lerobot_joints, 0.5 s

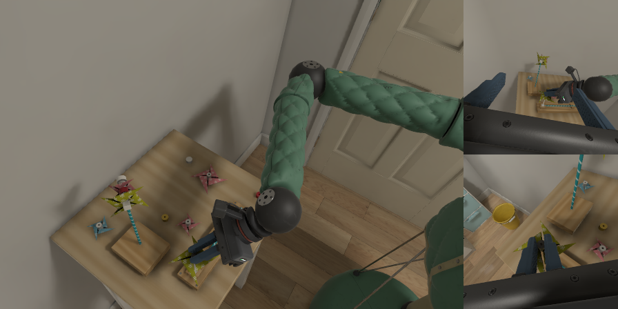R joints 83 15 -83 112 -140 75 66, 724 242 128, 64 41 -65, 55 -84 0, 13. L joints 24 37 32 144 -108 88 8, 549 407 342, 88 -43 -19, -44 -90 -1, 110. Torso joints 543. Camera 623 473 782, 14 -61 -78, -94 -32 8
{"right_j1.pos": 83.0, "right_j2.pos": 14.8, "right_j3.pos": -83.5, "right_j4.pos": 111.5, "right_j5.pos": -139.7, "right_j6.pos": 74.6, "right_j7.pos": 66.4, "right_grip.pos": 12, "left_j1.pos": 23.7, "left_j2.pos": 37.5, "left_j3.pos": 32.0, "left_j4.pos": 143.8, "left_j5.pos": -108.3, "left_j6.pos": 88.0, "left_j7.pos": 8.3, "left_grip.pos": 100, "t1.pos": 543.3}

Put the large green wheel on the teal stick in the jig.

{"right_j1.pos": 82.6, "right_j2.pos": 14.8, "right_j3.pos": -83.7, "right_j4.pos": 111.6, "right_j5.pos": -140.2, "right_j6.pos": 74.4, "right_j7.pos": 66.5, "right_grip.pos": 3, "left_j1.pos": 23.7, "left_j2.pos": 37.5, "left_j3.pos": 32.0, "left_j4.pos": 143.8, "left_j5.pos": -108.3, "left_j6.pos": 88.0, "left_j7.pos": 8.3, "left_grip.pos": 100, "t1.pos": 543.2}
